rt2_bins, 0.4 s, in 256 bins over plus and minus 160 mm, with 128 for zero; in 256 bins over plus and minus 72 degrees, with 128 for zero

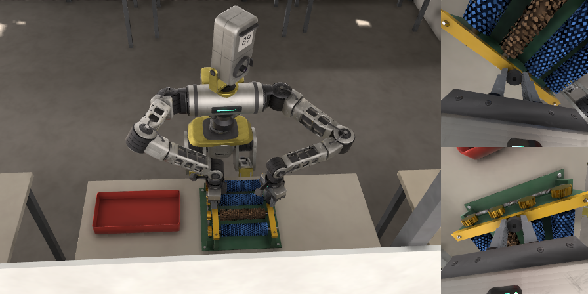R 365 -67 915, 0 0 -100, -99 13 0, 27. L 374 153 915, 0 0 -100, -91 -42 0, 29. Base. Camera 1327 -185 2346, -65 9 -75, 10 99 3

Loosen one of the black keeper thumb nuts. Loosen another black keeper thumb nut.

0 128 128 129 128 128 213 255 128 128 129 128 129 213 211 128 128 128
